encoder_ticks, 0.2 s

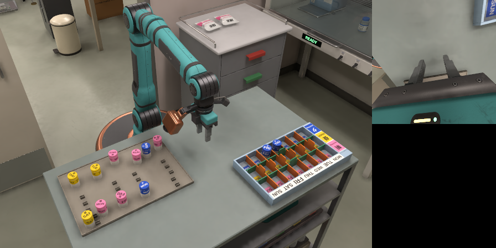R joints 9 -1 99 0 81 87, 646 -90 974, 0 1 -100, 99 -11 0, 46. Base. Camera 1380 -734 1869, -60 46 -65, 62 79 -2
2149,2042,3174,2053,2974,3042,46,0,0,2048

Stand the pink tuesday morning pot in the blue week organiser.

2212,2004,3212,2048,2974,2981,46,0,0,2048
